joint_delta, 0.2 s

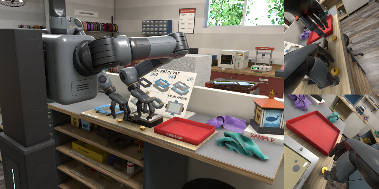R joints 89 48 -100 107 -99 99 -16, 416 -140 86, -2 1 -100, 3 -100 -1, 42, tips 17 18 123, 26 77 125, 6 76 124, -13 41 66. L joints 107 48 -140 116 -53 -7 152, 398 20 43, 0 0 -100, -38 93 0, 40, tips 17 -19 123, 26 -77 124, 6 -75 124, -13 -40 66. Torso joints 710. Base. Camera -472 -839 473, 75 61 -24, 63 -77 2

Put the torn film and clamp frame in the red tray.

R476479524386589534589501t500499500i500499500m500501500r500500500 L517518501517521513479502t500502500i500501500m500499500r500499501 B500500500
